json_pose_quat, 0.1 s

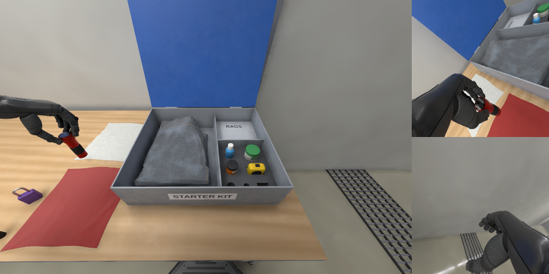R 398 -527 333, 24 -20 -95, 73 -61 31, 78, tips 15 0 124, 21 93 126, 4 93 125, -13 93 122, -27 92 108. L 417 410 250, 0 0 -100, -88 47 0, 24, tips 15 -27 124, 21 -66 126, 4 -66 125, -13 -59 121, -28 -61 109. Base. Head 0 38. Camera 125 0 525, 72 0 -69, 0 -100 0
{"right": {"position": [0.398, -0.527, 0.333], "rotation": [0.141, 0.896, 0.416, 0.067], "gripper": 0.078, "thumb": [0.015, 0.000, 0.124], "index": [0.021, 0.093, 0.126], "middle": [0.004, 0.093, 0.125], "ring": [-0.013, 0.093, 0.122], "little": [-0.027, 0.092, 0.108]}, "left": {"position": [0.417, 0.410, 0.250], "rotation": [0.001, -0.514, 0.858, 0.001], "gripper": 0.024, "thumb": [0.015, -0.027, 0.124], "index": [0.021, -0.066, 0.126], "middle": [0.004, -0.066, 0.125], "ring": [-0.013, -0.059, 0.121], "little": [-0.028, -0.061, 0.109]}, "base": [0.000, 0.000, 0.000], "head": [0.001, 0.665]}

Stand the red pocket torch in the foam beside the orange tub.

{"right": {"position": [0.398, -0.527, 0.332], "ring": [-0.013, 0.094, 0.122], "little": [-0.027, 0.095, 0.107]}, "left": {"position": [0.414, 0.363, 0.256], "rotation": [-0.001, -0.476, 0.879, -0.001], "gripper": 0.009, "thumb": [0.017, -0.045, 0.119], "index": [0.020, -0.053, 0.123], "middle": [0.004, -0.061, 0.123]}, "head": [0.003, 0.664]}
